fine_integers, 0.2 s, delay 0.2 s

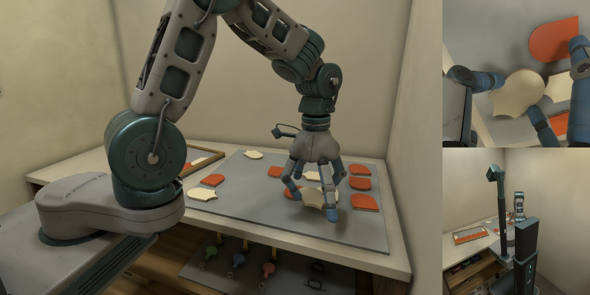R 371 -392 61, 1 -1 -100, 50 -86 2, 51, tips 0 -34 157, 98 0 156, 0 36 157, -103 0 153. Base. Camera -219 -453 379, 84 42 -33, 43 -90 -5
37123,-39209,6113,30175,8142,117,5096,0,-3397,15662,9820,0,15588,0,3598,15748,-10308,0,15349,0,0,0

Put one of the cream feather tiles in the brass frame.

41336,-27303,6087,27738,14089,194,3638,0,-2707,15436,9788,0,15605,0,2259,15292,-10044,0,15481,-3,0,-6
